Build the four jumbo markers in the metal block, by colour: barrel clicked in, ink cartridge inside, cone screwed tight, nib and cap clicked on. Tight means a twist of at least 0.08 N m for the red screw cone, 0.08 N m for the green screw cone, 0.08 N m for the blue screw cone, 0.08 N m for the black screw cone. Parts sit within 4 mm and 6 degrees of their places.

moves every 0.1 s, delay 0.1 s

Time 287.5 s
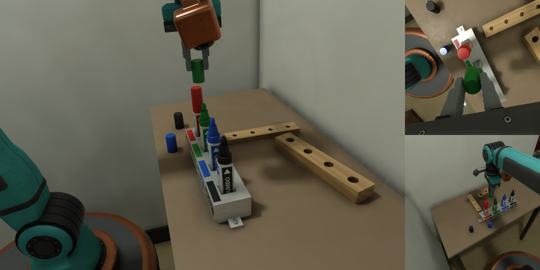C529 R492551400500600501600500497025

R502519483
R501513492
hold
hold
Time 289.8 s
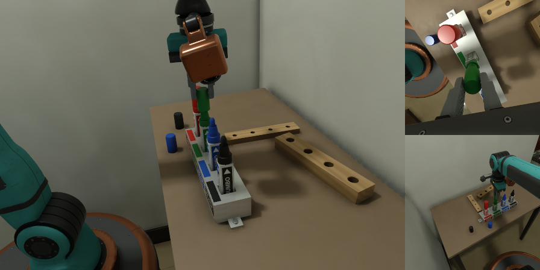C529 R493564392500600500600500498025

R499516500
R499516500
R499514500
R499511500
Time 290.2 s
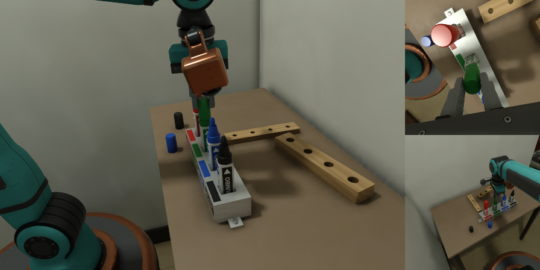C529 R493568392500600500600500498025

R499512499
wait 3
R499506500
R499501500500500500516
R499499500
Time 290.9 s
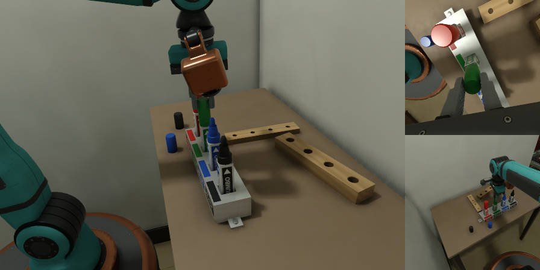C529 R493568392500600500600500498026

hold
hold
R499496499
R499490499
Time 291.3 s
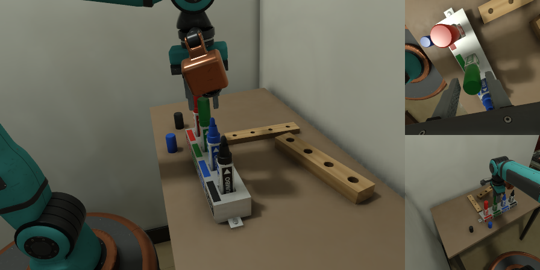C529 R493569392500600500600500498041

R499480500500501500505
R494464504500505500500
R488452509500510500500
R478449516500515500500
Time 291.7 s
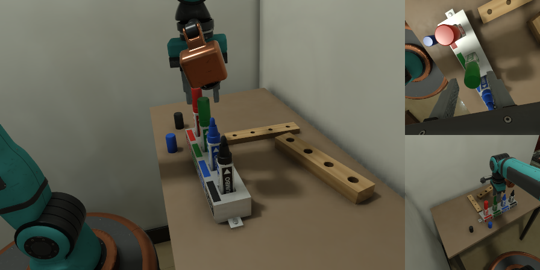C529 R493562392500600500600500495046

R470454522500519500500
R463468527500522500500
R459485529500524500500
R461508528500524500500
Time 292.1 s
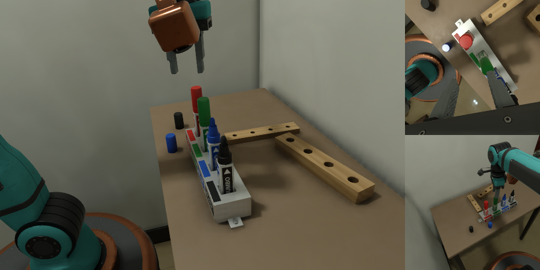C529 R483548400501600500596499474046

R466528524501524501500
R473546519501523501500
R479557515501522501500
R485565510500516500500
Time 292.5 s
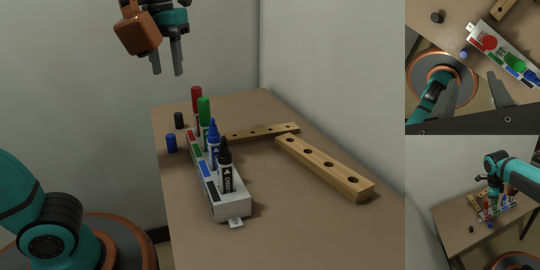C529 R474555407500600500588500452046

R489568507500510500500
R493565504500505500500
R495558503
R497545501
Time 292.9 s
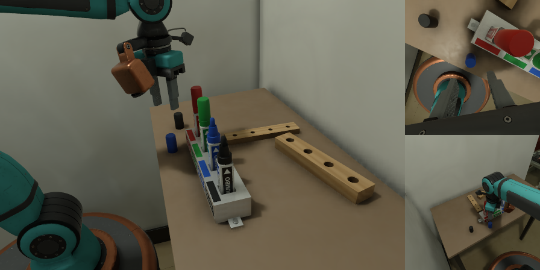C529 R470579410500600499579500439046

R498532500
R499518500
hold
R499502500
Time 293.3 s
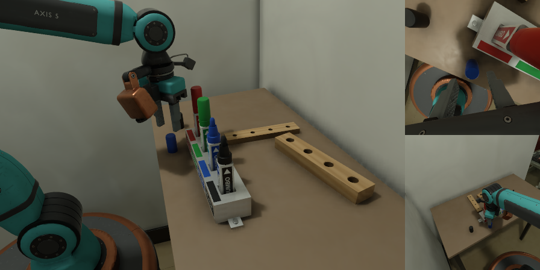C529 R469589410500600500579500439046

hold
hold
R499508500
R500516500
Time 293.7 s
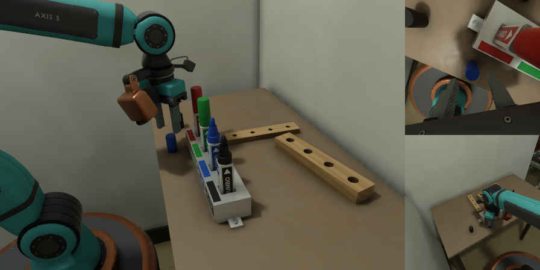C529 R469590410500600500579500439046

R500522500
R499522500
R499517500
R499511500
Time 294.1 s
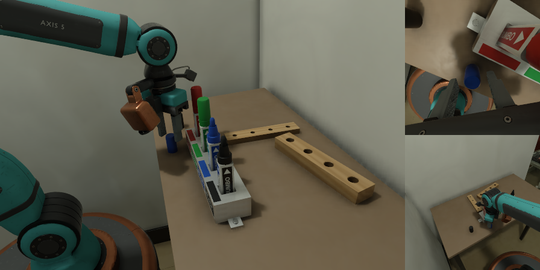C529 R469597410500600500579500439046

hold
R499502499
hold
R499500499500500500460
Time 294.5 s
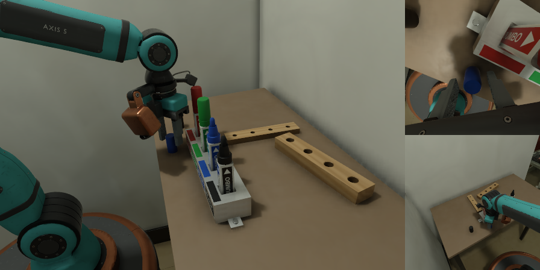C529 R469599410500600500579500439046

R499499500500500500460
R499499500500500500460
R499499500500500500475
R499497500
R500490499
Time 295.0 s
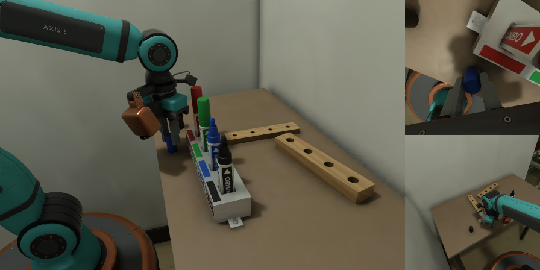C529 R469599410500600500579500439025

R500479499
R501462497
R503447495
R506437491
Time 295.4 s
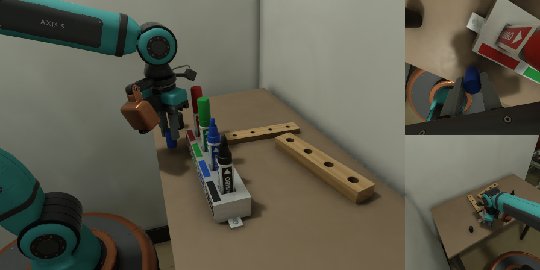C529 R470591410500600500579500439025

R509434487
R512434483
R514435480
R516436477
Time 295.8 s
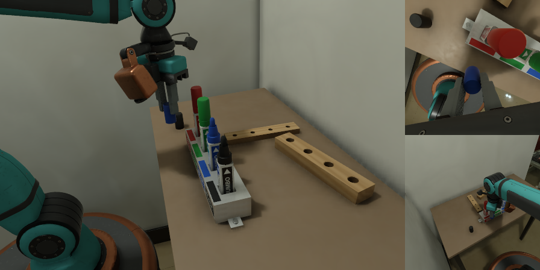C529 R472573406500600500579500439025

R519438474
R522441470
R524444467
R527448463
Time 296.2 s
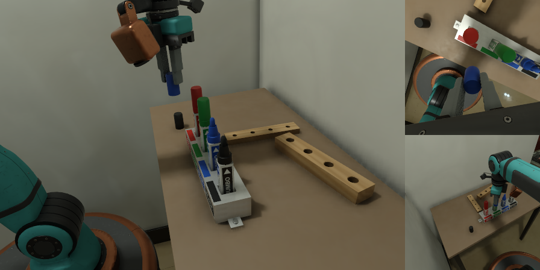C529 R478553399500600500579500439025

R530454459
R534470455
R535489453
R531516459
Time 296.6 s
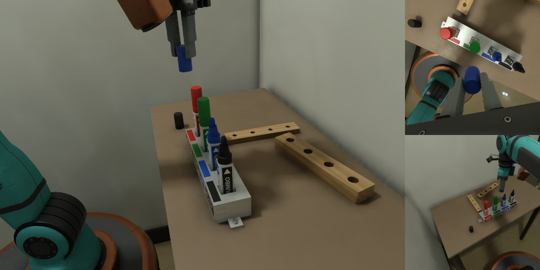C529 R488538386500600500579500439025

R523538468
R514548480500500499500
R507548488
R503537494
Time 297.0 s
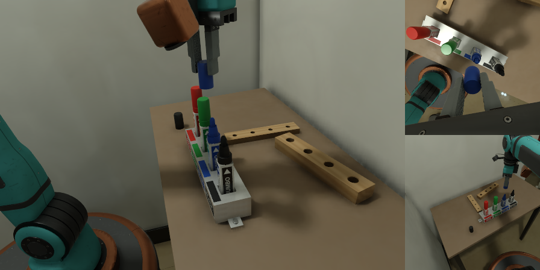C529 R497546375499600500579500439025

R500526497
R500515499
R499507500
hold
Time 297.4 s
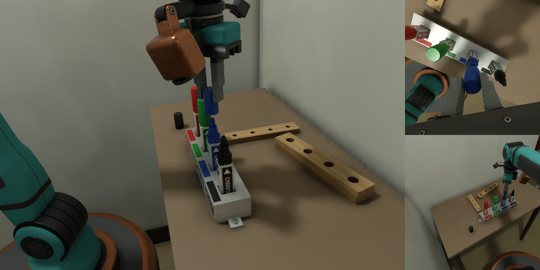C529 R497557374500600500579500439025

hold
hold
R499504500
R498509500
R498514500
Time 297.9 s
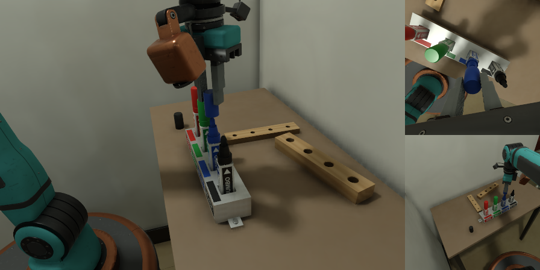C529 R498558374500600500579500439025

R498515500
R499515500
R500515500
R499515500
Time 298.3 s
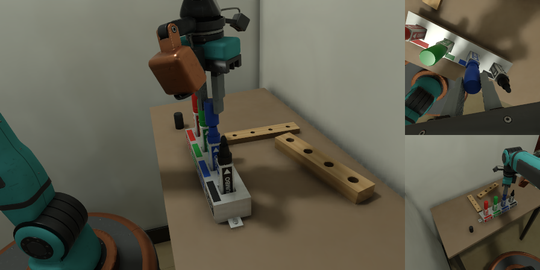C529 R497563374500600500579500439025

R499516500
R499515500
R499514500
R499512500
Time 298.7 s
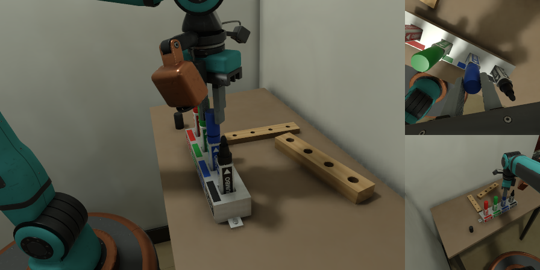C529 R497568374500600500579500439025

R499512500
R499513500
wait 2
R499506500
R499501500500500500516
R499500500
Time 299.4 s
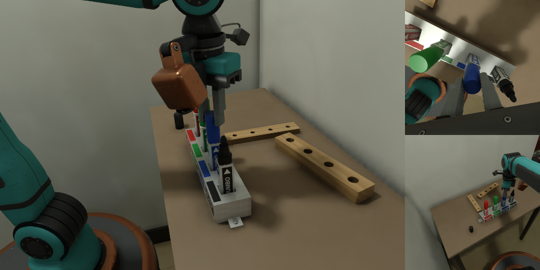C529 R497568374500600500579500439025

R499498500
hold
R499495500
R499490500
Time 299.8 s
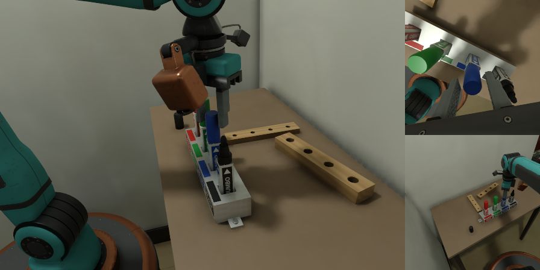C529 R497569374500600500579499439041

R498481502500500500505
R493473515
R487468531
R481471548
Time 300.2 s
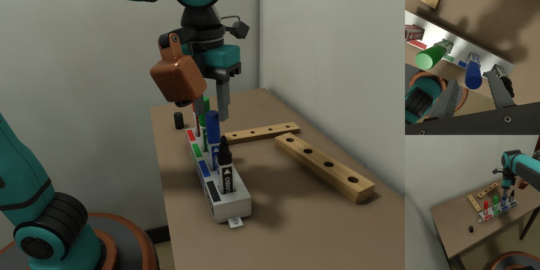C529 R497564375500600500579500439046

R477477559
R474484566
R473490569
R473496570
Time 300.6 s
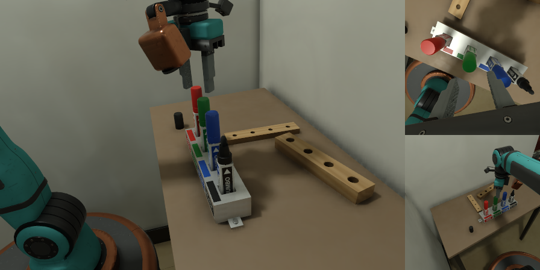C529 R490556395501600499579499439046

R472502570
R473509570
R473517568
R475527565
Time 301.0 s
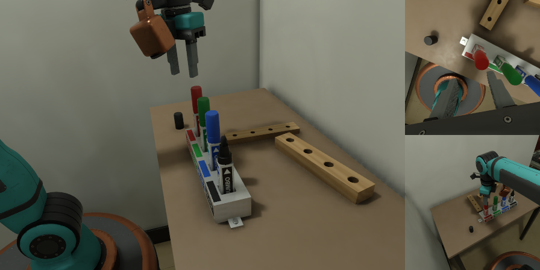C529 R482556414501600499579499439046

R477537560
R480549551
R483557541
R488559528
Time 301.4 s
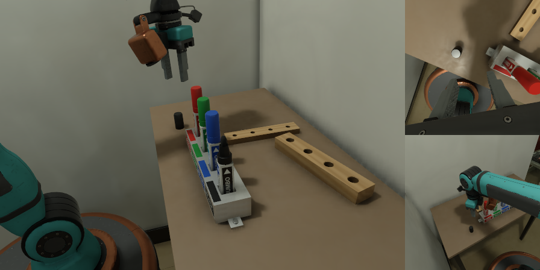C529 R475567434501600499579499439046

R491555518
R495544510
R497533505
R499519502
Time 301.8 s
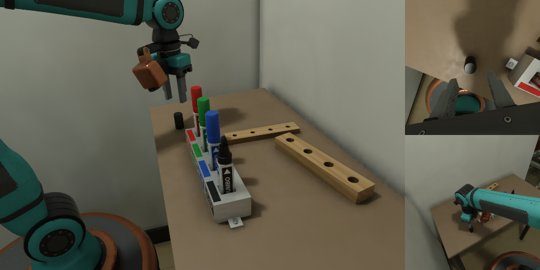C529 R472586442500600499579499439046

R499509500
hold
hold
hold
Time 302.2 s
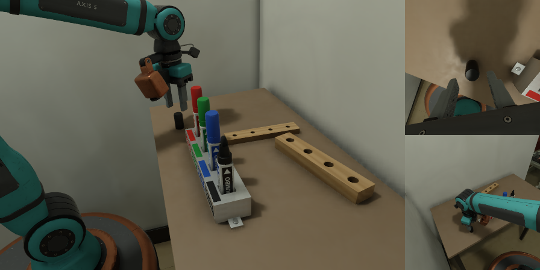C529 R472590442500600500579499439046

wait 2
R499508500
R500516500
R500522500
R500522500
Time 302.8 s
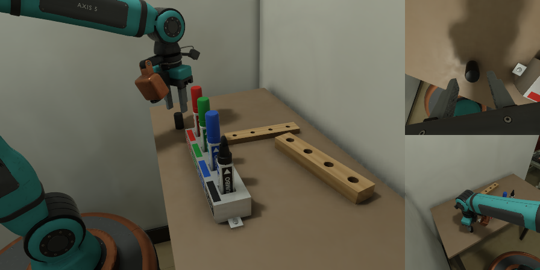C529 R472592442500600500579500439046

R499516500
R499511500
hold
hold
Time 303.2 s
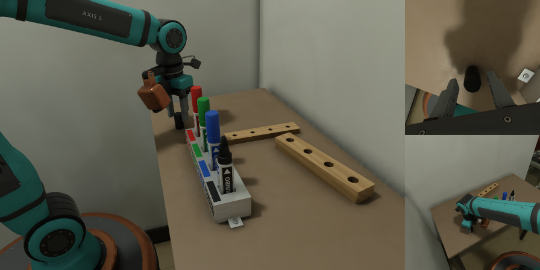C529 R472598442500600500579500439046

hold
R500499500500500500460
R500499500500500500460
R499499499500500500460
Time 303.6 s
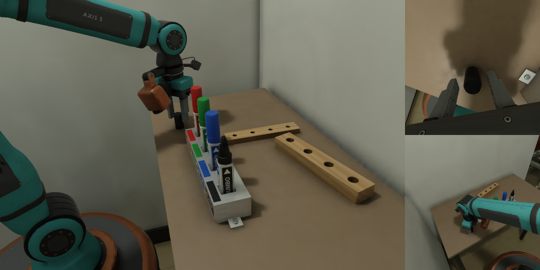C529 R472599442500600500579500439026

R499499499500500500474
R499498499
R499490500
R500479499
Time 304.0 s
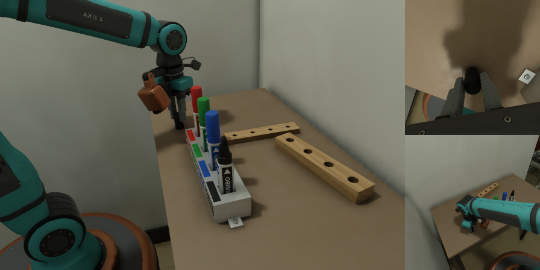C529 R472598442500600500579500439025

R500461497
R502446493
R503437487
R505434480
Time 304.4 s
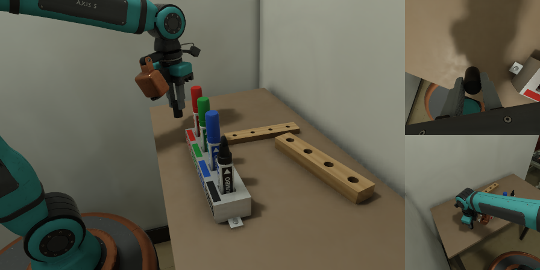C529 R473584441500600500579500439025

R508436472
R511439466
R513445459500500500500
R515450453
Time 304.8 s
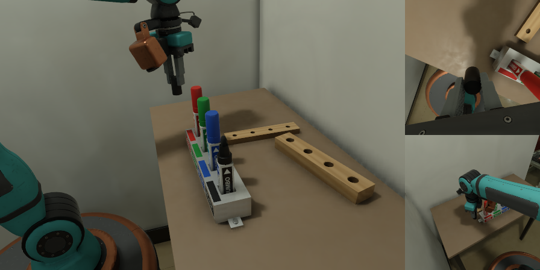C529 R475566432500600500579500439025

R517456448
R518461444
R519467440
R520472437
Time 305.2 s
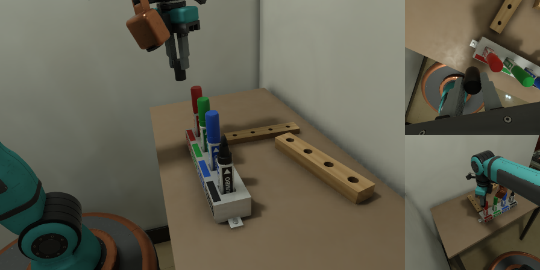C529 R482551414500600501579500439025

R521478435
R521483434
R522489433
R522494432
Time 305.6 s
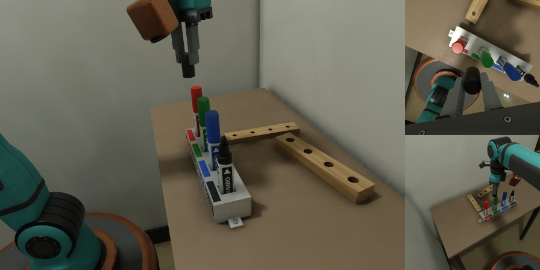C529 R488545396500600501579501439025

R522500432
R522505432
R522513434
R520520437
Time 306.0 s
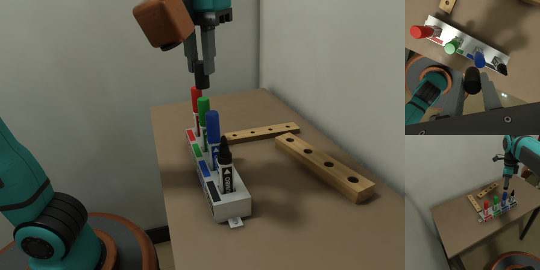C529 R495545374500600501579501439025

R517526447
R512529459
R507527474
R503523486
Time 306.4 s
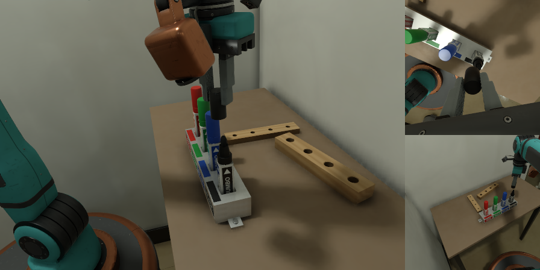C529 R501554357500600500579500439025

R501514494
hold
hold
hold
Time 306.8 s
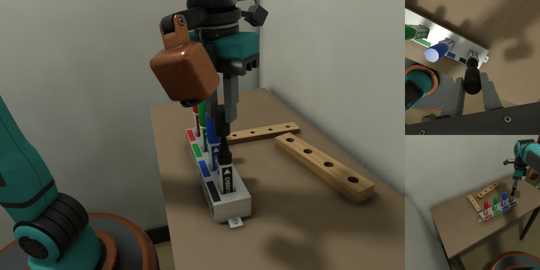C529 R502558355500600500579500439025

hold
R499504501
R499509501
R499513501
R499515500
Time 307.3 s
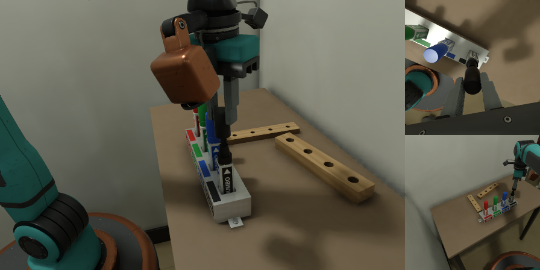C529 R502559355500600500579500439025

R499515500
R499515500
R499515500
R499516500
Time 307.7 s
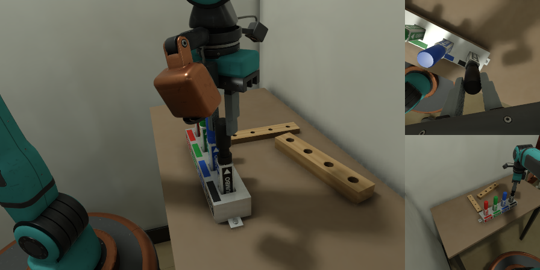C529 R502564355500600500579500439025

R499516500
R499514501
R499512500
R499513500
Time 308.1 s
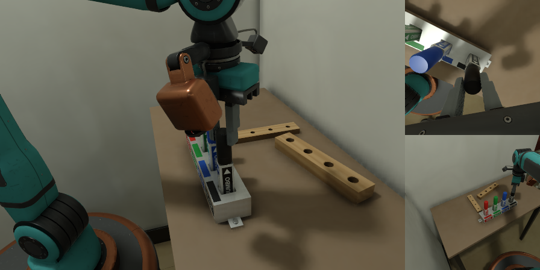C529 R502568356501600500579499439025

hold
hold
hold
R499507500
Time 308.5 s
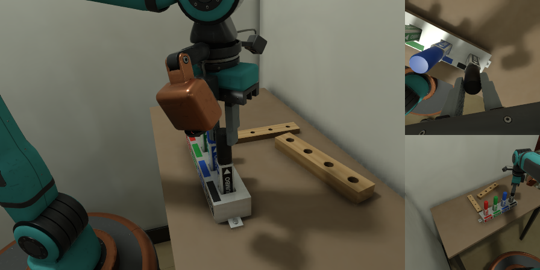C529 R502568356501600500579499439025

R499501500500500501516
R499499500
hold
hold
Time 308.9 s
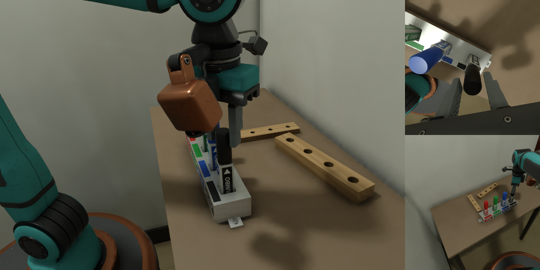C529 R502569356500600500579500439041

R498495500
R499488500
R499478500500500499519
R498465500
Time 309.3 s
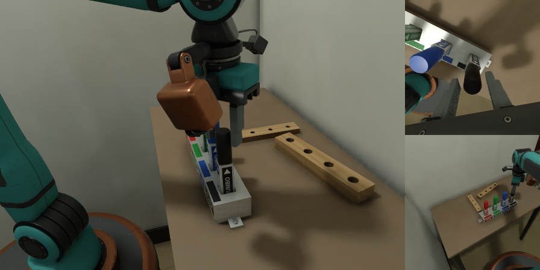C529 R502568356500600500579500439041

R495455501500500500520
R489449503
R483447504
R477453506
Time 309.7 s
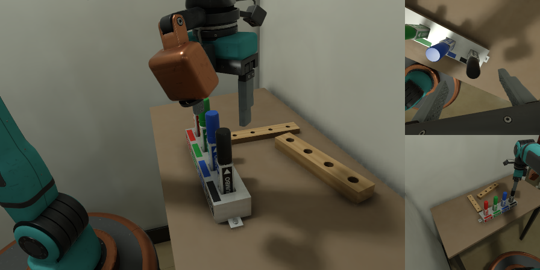C529 R501555356500600500579500439080

R475462506
R478475506
R484484504
hold
